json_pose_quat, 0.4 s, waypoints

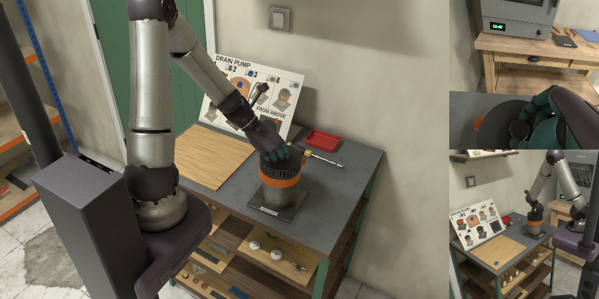R 464 -113 205, 42 -15 -89, -34 -94 0, 14, tips 17 27 124, 19 67 125, 6 44 72, -10 40 64, -21 39 58. Base. Camera -318 -475 896, 64 46 -62, 56 -83 -4
{"arm": {"position": [0.464, -0.113, 0.205], "rotation": [0.039, 0.958, -0.170, 0.229], "gripper": 0.014, "thumb": [0.017, 0.027, 0.124], "index": [0.019, 0.067, 0.125], "middle": [0.006, 0.044, 0.072], "ring": [-0.010, 0.040, 0.064], "little": [-0.021, 0.039, 0.058]}, "base": [0.000, 0.000, 0.000]}

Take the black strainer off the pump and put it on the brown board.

{"arm": {"position": [0.465, -0.115, 0.214], "rotation": [0.042, 0.958, -0.170, 0.228], "gripper": 0.000, "thumb": [0.019, 0.064, 0.109], "index": [0.021, 0.032, 0.109], "middle": [0.006, 0.044, 0.068], "ring": [-0.010, 0.040, 0.060], "little": [-0.021, 0.040, 0.055]}}
